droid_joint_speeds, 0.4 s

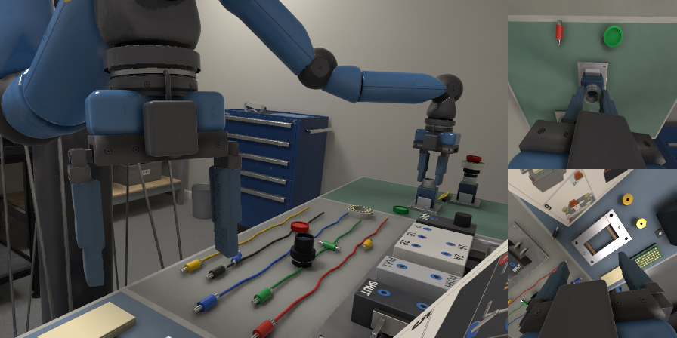R joints 10 11 112 0 -114 17, 496 -289 143, 14 -2 -99, -46 -89 -4, 94. L joints 34 42 50 0 -92 -135, 565 549 80, 0 0 -100, -98 18 0, 32. Torso joints 772. Base. Camera 701 -483 273, -54 82 -21, 83 56 7

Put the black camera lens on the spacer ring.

[0.00, 0.00, 0.00, 0.00, 0.00, 0.00, 0.00, 0.00, 0.00, 0.01, 0.00, 0.00, 0.00, 0.50, 0.000, 0.000, 0.000, 0.000]
